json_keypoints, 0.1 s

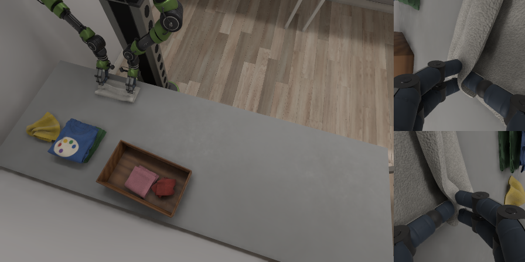R 260 -107 822, 83 1 -56, 56 -10 83, 0, tips 0 -13 145, 12 4 146, -12 3 147. L 261 97 822, 83 1 -56, -55 -11 -83, 0, tips 0 12 143, 12 -6 146, -12 -4 146. Base. Camera 749 680 1835, -33 -9 -94, -29 96 1
{"right": {"points": [160.8, -108.2, 888.8, 254.8, -106.0, 813.7, 265.9, -108.0, 830.2], "thumb": [0.0, -13.1, 144.6], "index": [11.5, 3.9, 146.4], "middle": [-11.5, 3.1, 147.2]}, "left": {"points": [160.9, 96.1, 888.8, 255.0, 95.9, 813.7, 266.1, 98.0, 830.2], "thumb": [0.0, 11.9, 142.9], "index": [11.5, -5.5, 146.4], "middle": [-11.5, -3.7, 146.4]}, "base": [0.0, 0.0, 0.000]}

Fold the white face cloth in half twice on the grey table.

{"right": {"points": [157.0, -111.5, 887.6, 251.1, -109.2, 812.4, 262.2, -111.2, 829.0], "thumb": [0.0, 13.0, 131.0], "index": [11.5, -15.8, 135.7], "middle": [-11.5, -18.5, 135.1]}, "left": {"points": [160.8, 94.7, 887.5, 254.9, 94.5, 812.4, 266.0, 96.6, 829.0], "thumb": [0.0, -9.4, 132.2], "index": [11.5, 14.3, 135.3], "middle": [-11.5, 15.9, 135.4]}, "base": [0.1, -0.1, 0.001]}
